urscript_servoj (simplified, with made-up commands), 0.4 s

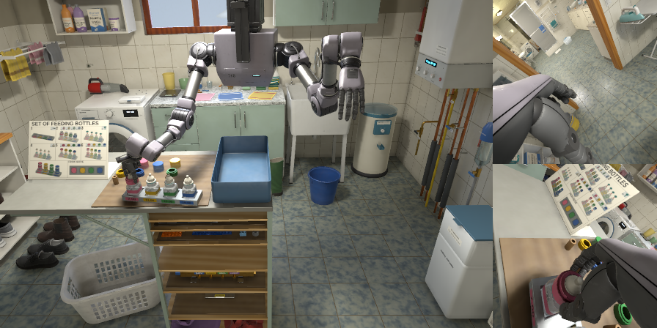R joints 38 8 52 -25 -110 120, 518 -444 106, 0 0 -100, -65 -76 0, 51, tips 14 13 124, 23 80 125, 5 78 125, -12 42 56, -28 39 51. L joints 57 26 95 27 -114 3, 593 425 471, 0 0 -100, -100 0 0, 96, tips 15 12 123, 26 -105 124, 5 -106 125, -16 -106 122, -40 -102 103. Torso joints 788. Base. Camera 1714 310 851, -87 -17 -47, -18 98 -3
right: servoj([0.6576, 0.1410, 0.9046, -0.4405, -1.9276, 2.0938])
right: rq_move(119)
right: set_thumb([0.014, 0.013, 0.124])
right: set_index([0.023, 0.080, 0.125])
right: set_middle([0.005, 0.078, 0.125])
right: set_ring([-0.012, 0.042, 0.056])
right: set_little([-0.028, 0.039, 0.051])
left: servoj([0.9880, 0.4621, 1.6631, 0.4788, -1.9950, 0.0448])
left: rq_move(0)
left: set_thumb([0.015, 0.012, 0.123])
left: set_index([0.026, -0.105, 0.124])
left: set_middle([0.005, -0.106, 0.125])
left: set_ring([-0.016, -0.106, 0.122])
left: set_little([-0.040, -0.102, 0.103])
set_torso([0.788])
set_base([0.000, 0.000, 0.0000])

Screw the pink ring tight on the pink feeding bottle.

right: servoj([0.3929, 0.1485, 1.3218, -0.5085, -1.6502, 1.4341])
right: rq_move(79)
right: set_thumb([0.015, 0.004, 0.124])
right: set_index([0.025, 0.087, 0.125])
right: set_middle([0.005, 0.089, 0.125])
right: set_ring([-0.012, 0.041, 0.061])
right: set_little([-0.028, 0.038, 0.055])
set_base([0.000, 0.000, -0.0001])
